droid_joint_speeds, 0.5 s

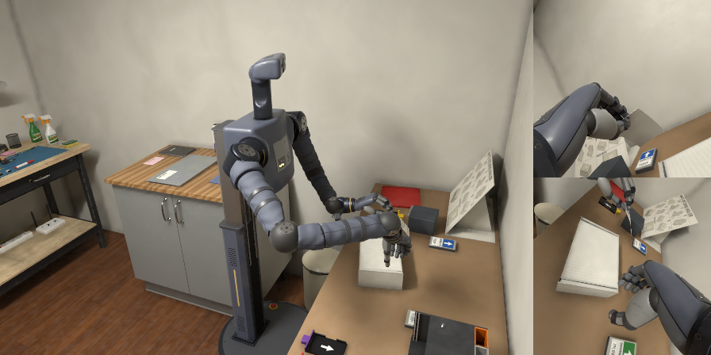R joints 59 37 -66 81 93 -65 -50, 563 -128 963, -1 0 -100, 14 99 0, 46, tips 15 16 124, 21 77 125, 4 77 126, -13 78 122, -27 80 109. L joints 5 31 -54 112 -78 -64 95, 505 137 987, 87 11 -47, -47 -6 -88, 0, tips 15 -41 124, 21 -53 125, 4 -52 126, -12 -48 121, -28 -49 109. Torso joints 797. Base. Camera 730 -1289 1789, -43 81 -41, 89 44 -7

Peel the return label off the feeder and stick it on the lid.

[0.00, 0.00, 0.00, 0.00, 0.00, 0.00, 0.00, 0.52, 0.000, 0.000, 0.000, 0.000, 0.000, 0.000, 0.000, 0.000, 0.000, 0.000, 0.000, 0.000, 0.000, 0.000, 0.000, 0.15, -0.74, -0.19, -0.45, -0.22, -0.25, -0.28, 0.99, 0.000, 0.002, 0.001, -0.001, 0.002, -0.001, 0.000, 0.000, 0.000, 0.000, 0.000, 0.000, 0.000, 0.000, 0.000, 0.000, 0.000, 0.000, 0.000]
